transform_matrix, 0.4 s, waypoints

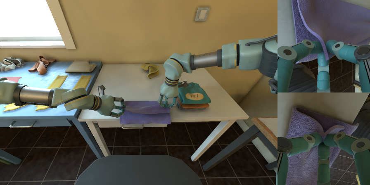R 520 -148 852, 0 1 -100, -98 17 0, 3, tips 0 -12 145, 7 4 144, -7 4 144. L 487 86 861, 42 -57 -71, 42 -57 71, 3, tips 0 12 146, 7 -4 145, -7 -5 145. Base. Head 0 41. Camera 110 0 1304, 75 0 -66, 0 -100 0
right matrix: -0.174 -0.985 -0.002 0.520 -0.985 0.174 0.005 -0.148 -0.005 0.003 -1.000 0.852; gripper: 0.003; thumb: 0.000 -0.012 0.145; index: 0.007 0.004 0.144; middle: -0.007 0.004 0.144
left matrix: 0.802 0.422 0.421 0.487 0.597 -0.568 -0.566 0.086 0.000 0.706 -0.708 0.861; gripper: 0.003; thumb: 0.000 0.012 0.146; index: 0.007 -0.004 0.145; middle: -0.007 -0.005 0.145
base: 0.000 0.000 0.000
head: -0.002 0.719

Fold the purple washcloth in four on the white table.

right matrix: -0.174 -0.985 -0.004 0.506 -0.985 0.174 0.006 -0.150 -0.006 0.005 -1.000 0.835; gripper: 0.000; thumb: 0.000 -0.002 0.140; index: -0.004 -0.002 0.137; middle: 0.003 -0.002 0.137
left matrix: 0.782 0.410 0.469 0.470 0.623 -0.518 -0.586 0.085 0.003 0.751 -0.661 0.839; gripper: 0.000; thumb: 0.000 0.005 0.142; index: 0.000 0.000 0.140; middle: 0.000 0.000 0.141
head: -0.001 0.721
